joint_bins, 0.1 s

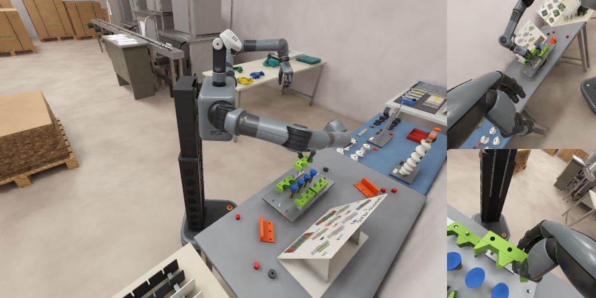R joints 83 49 -93 71 -54 84 79, 520 -113 188, 0 -23 -97, -69 70 -17, 18, tips 17 29 123, 25 64 124, 6 64 124, -13 42 57. L joints 43 117 -31 106 149 -76 -59, 451 378 410, 0 0 -100, -34 94 0, 47, tips 17 -15 124, 26 -78 124, 6 -78 125, -13 -40 66. Torso joints 732. Base. Camera 97 -982 898, -1 79 -61, 100 3 2

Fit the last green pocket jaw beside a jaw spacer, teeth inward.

126 125 127 125 127 126 127 11 127 128 128 128 128 128 128 128 128 128 129 127 128 128 128 128 128 128 128 124 128 128 128 128 128 128 128 128 128 128 128 128 128 128 128 128
